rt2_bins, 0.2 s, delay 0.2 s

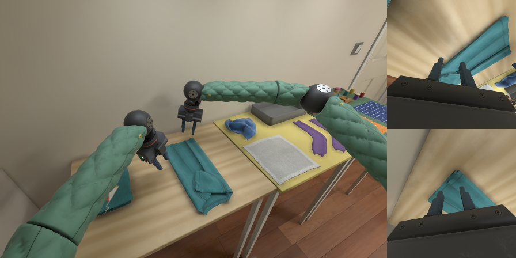R 941 -95 920, 3 13 -99, -77 -63 -11, 38. L 833 121 935, -8 -27 -96, 37 -90 23, 39. Base. Camera 384 352 1464, 61 -52 -60, -65 -76 1

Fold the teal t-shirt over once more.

0 127 124 128 133 133 103 166 142 124 128 131 135 153 166 128 128 128
